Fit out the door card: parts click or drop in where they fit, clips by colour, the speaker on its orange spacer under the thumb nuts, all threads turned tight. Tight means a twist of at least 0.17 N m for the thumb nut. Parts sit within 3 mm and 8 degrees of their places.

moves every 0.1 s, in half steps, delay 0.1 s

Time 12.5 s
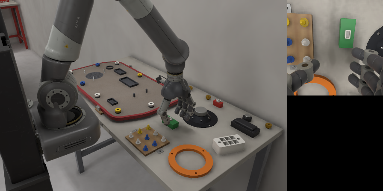C529 R526643460504600503581495559060t500457676i530540678m500540678r470540678e458502437

R495506534
R492512551
R492514558
R494518547
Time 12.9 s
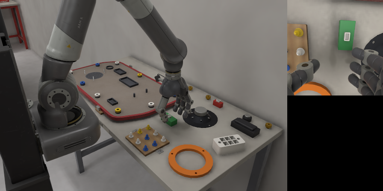C529 R524644469504600503581495559060t500457676i530540678m500540678r470540678e459503439

R494520531
R497512514
hold
hold
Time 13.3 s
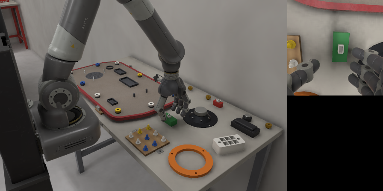C529 R523648474504600503581495559060t500457676i530540678m500540678r470540678e462504443

R498496515
R496496532
R494500535
R495504529
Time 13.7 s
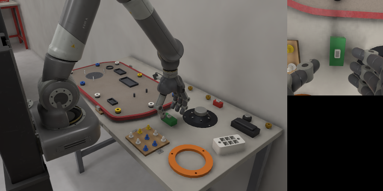C529 R523647479504600503581495559060t500457676i530540678m500540678r470540678e462505444

R497502517
hold
hold
R500500500
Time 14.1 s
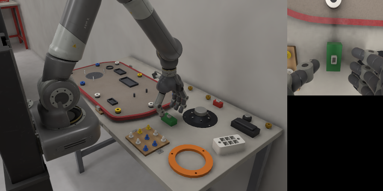C529 R522648482504600503581495559060t500457676i530540678m500540678r470540678e463505446

R500502500500502500500t500504500i500496500m500496500r500496500
R500512500t500505500i500495500m500495500r500495500
R500524500t500505500i500495500m500495500r500495500
R500528500t500505500i500495500m500495500r500495500
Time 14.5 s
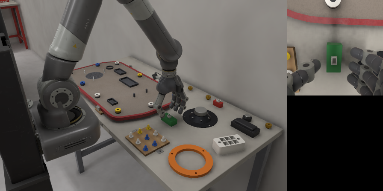C529 R522649482504600503581495558053t500460676i530537678m500537678r470537678e463506447

R498528499t500505500i500495500m500495500r500495500
R498522499t500505500i500495500m500495500r500495500
R500518500t500505500i500495500m500495500r500495500
R500512500t500505500i500495500m500495500r500495500
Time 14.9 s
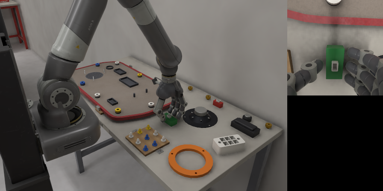C529 R522655482504600503581495558043t500465676i530531678m500531678r470531678e467508449

R500506500t500505500i500495500m500495500r500495500
Rt500505500i500495500m500495500r500495500
Rt500505500i500495500m500495500r500495500
Rt500501500i500499500m500499500r500499500
Rt500512496i500495498m500495498r500495498
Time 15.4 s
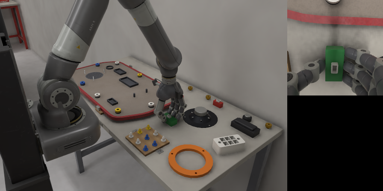C529 R522656482504600503581495558033t500469676i530525679m500526679r470526679e468509449

Rt500523491i500489496m500489496r500489496
R500498500t500531486i500484494m500484494r500484494
R500484500t500530488
R499468502t500529488i500484495m500484495r500484495
R493452512
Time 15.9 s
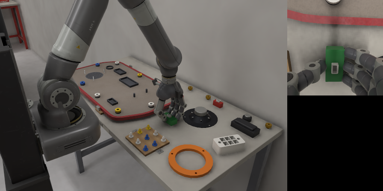C529 R522655482504600503581495558030t500472675i530525678m500525678r470525678e467508449

R484442528
R471444555
R461456577
R456472590
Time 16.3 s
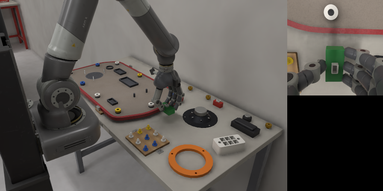C529 R519643489504600503581495558030t500472675i530525678m500525678r470525678e459504447

R454486593
R451496594
R451500594
R451500594
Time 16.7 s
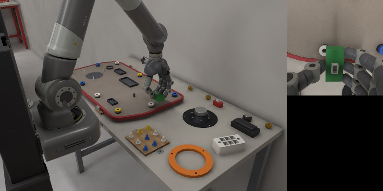C529 R508639509504600503581495558030t500472675i530525678m500525678r470525678e455504454

R451500594
R453500595
R453500595
R451500594
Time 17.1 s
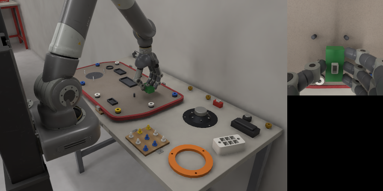C529 R497639531504600502581495558030t500472675i530525678m500525678r470525678e455508464

R451500594
R451498594
R451498594
R451500594
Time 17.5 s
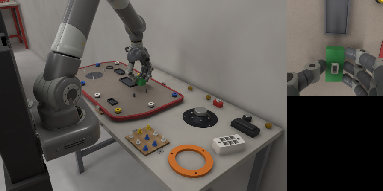C529 R487639552504600502581495558030t500472675i530525678m500525678r470525678e453513476

R451500594503498499500
R451500594
R451500594
R453500595
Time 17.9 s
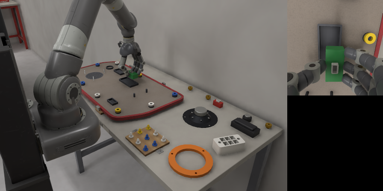C529 R476639574504600503581495559030t500472675i530525678m500525678r470525678e451522488

R453500595
R452502592
R453506591
R459512580
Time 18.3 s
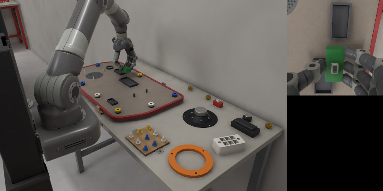C529 R465640595504600502581495559030t500472675i530525678m500525678r470525678e446535502

R467516566
R479518545
R488520525
R496512511
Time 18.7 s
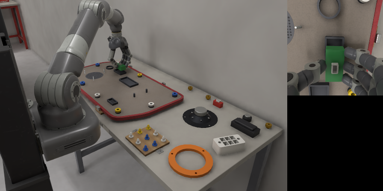C529 R457643610504600502581495559030t500472675i530525678m500525678r470525678e442550513

hold
R500498500
hold
R500500500
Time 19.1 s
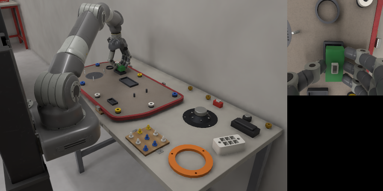C529 R457645611504600503581495559030t500472675i530525678m500525678r470525678e442552514

R497504498
R495510497501500498500
R497512498
R500514500501500498500
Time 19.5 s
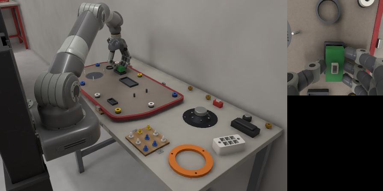C529 R456646611505600504581494559030t500472675i530525678m500525678r470525678e441552514

R500516500
R500516500
R500516500
R501516498
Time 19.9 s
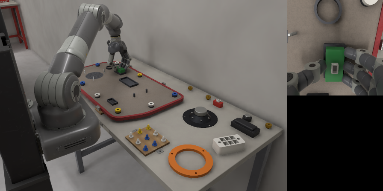C529 R456649611506600504581493559030t500472675i530525678m500525678r470525678e441553514

R501524498
R501530498
hold
R500526500
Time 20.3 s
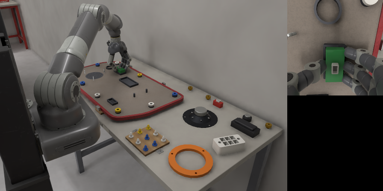C529 R456650611506600505581492559029t500472675i530525678m500525678r470525678e441553514

R500510500
R500496500
R500492500
hold
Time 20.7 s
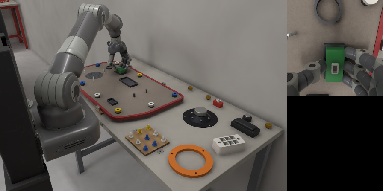C529 R456650611506600504581493559030t500472675i530525678m500525678r470525678e441553514

hold
R500496500t500515495i500492498m500492498r500492498
R500498500t500501500i500499500m500499500r500499500
Rt500499500i500501500m500501500r500501500
R501494498t500498500i500503500m500503500r500503500
R502482497t500497500i500504500m500504500r500504500
R508470491t500492500i500509500m500509500r500509500
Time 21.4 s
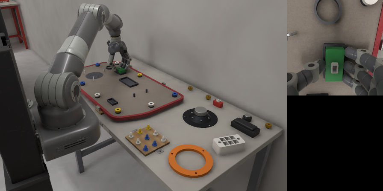C529 R456649611506600504581493559034t500469676i530527678m500527678r470527678e441552514

R526470475t500483500i500517500m500516500r500516500
R544478456i500516500m500516500r500516500
R560484440
R569490431501500503500e546444452
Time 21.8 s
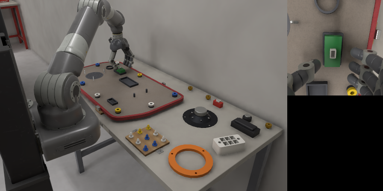C529 R461643606506600504581493559061t500457676i530541678m500541678r470541678e444545509

R574496427
R578498424i500501500
R575498425i500501500m500501500
R575500425499500502500
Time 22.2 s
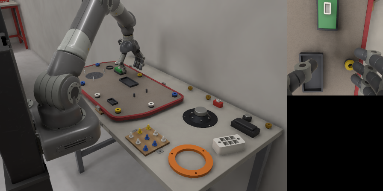C529 R477642590505600505581493559070t500452676i530546678m500546678r470546678e453533499

R575500425501500503500
R575500425
R575500425
R575500425500500500500
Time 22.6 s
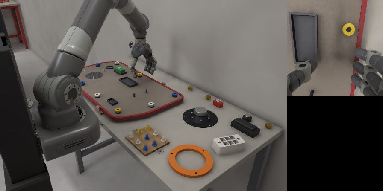C529 R494642573503600506581494559071t500452676i530546678m500546678r470546678e460526488

R574500427
R575500425501500503500
R575500425
R575500425
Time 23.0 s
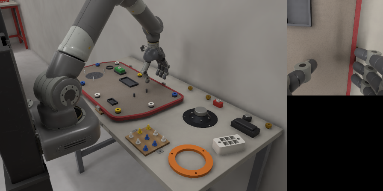C529 R511642556503600507581494559071t500452676i530546678m500546678r470546678e467522478

R574500427
R574500427502500501500
R575500425
R575498425
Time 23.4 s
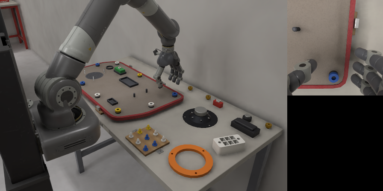C529 R527642540502600507580494559071t500452676i530546678m500546678r470546678e474520470

R574498427499500502500
R576500428
R577502426502500501500
R575502425
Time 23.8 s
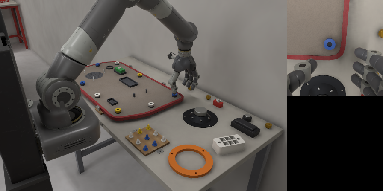C529 R544642523501600508580495559071t500452676i530546678m500546678r470546678e481521462

R573500424
R574500427500502500500
R574500427501502503500
R575500425
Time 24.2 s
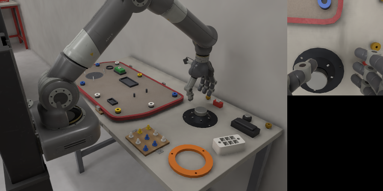C529 R561642506500600509581495559071t500452676i530546678m500546678r470546678e488524454

R575500425
R575500425
R575502425502500501500
R575502425
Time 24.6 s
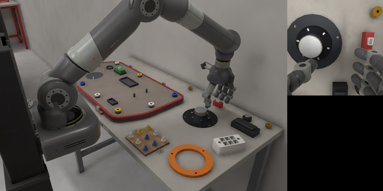C529 R577642489499600509581496559071t500452676i530546678m500546678r470546678e497530448

R574504427
R572506430
R563510437502500501500
R553514447
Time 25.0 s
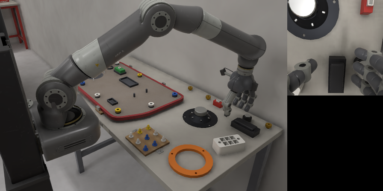C529 R594643473498599510581496559071t500452676i530546678m500546678r470546678e506540441

R536518465
R521520480
R509514492
hold
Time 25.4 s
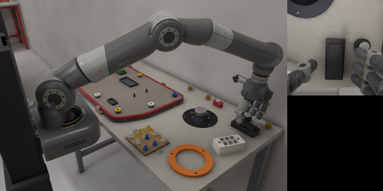C529 R602647464497599511581496559071t500452676i530546678m500546678r470546678e512550438

hold
hold
R499512502t500504500i500496500m500496500r500496500
R499526502t500505500i500495500m500495500r500495500
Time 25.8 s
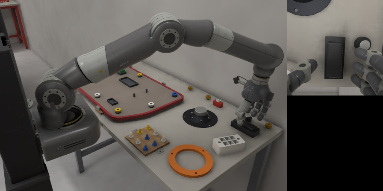C529 R603647464497599511581496559071t500452676i530546678m500546678r470546678e512550438

R499532502i500495500m500495500r500495500
R499528502t500505500i500495500m500495500r500495500
R500522500t500505500i500495500m500495500r500495500
R500518500t500505500i500495500m500495500r500495500
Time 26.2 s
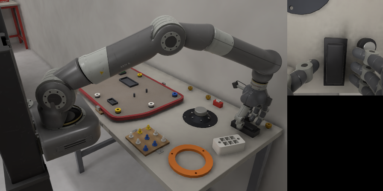C529 R603653464497599511581496558061t500456676i530541678m500541678r470541678e513553438

R500512500t500505500i500495500m500495500r500495500
R500506500t500505500i500495500m500495500r500494500
Rt500505500i500494500m500494500r500494500
Rt500505500i500495500m500494500r500494500
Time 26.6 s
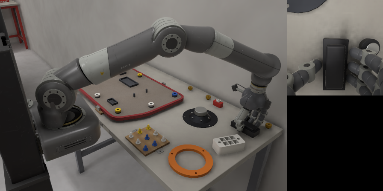C529 R603656464497599511581496558050t500462676i530535678m500535678r470535678e513554438

Rt500501500i500495500m500494500r500499500
R500500500t500505499i500497499m500497499r500497499
Rt500517496i500492498m500492498r500491498
R500498500t500528491i500487496m500487496r500485496
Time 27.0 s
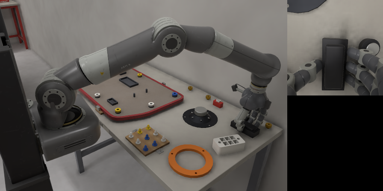C529 R603656464498599511581496558044t500463676i530531678m500531678r470531678e513554438

R500484500t500531488i500485495m500485495r500484495
R497468501t500531488i500483495m500483495r500482495
R488450509
R474440522t500530489
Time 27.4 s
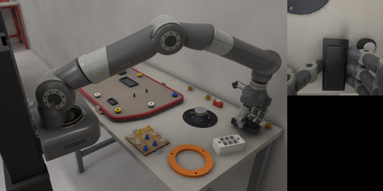C529 R602652465498599511581496558042t500466675i530531678m500531678r470531678e513552438

R451444541500498500500e463436504
R432456555
R422470564
R418484568
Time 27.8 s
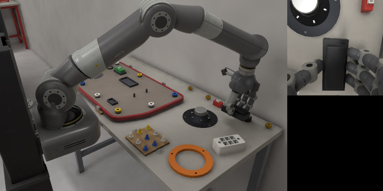C529 R590640475498599511581495559042t500466675i530531678m500531678r470531678e505538439

R418494568
R419498566
R418500568
R418500568
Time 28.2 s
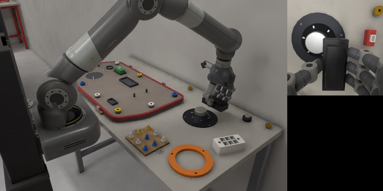C529 R572639490498599511581495559042t500466675i530531678m500531678r470531678e494527445

R418498568
R418498568
R418500568
R416500567
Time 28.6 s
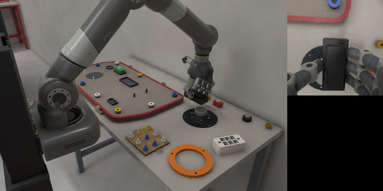C529 R553639505498599511581495559042t500466675i530531678m500531678r470531678e485520451

R416498567
R418498568
R418500568
R419500566
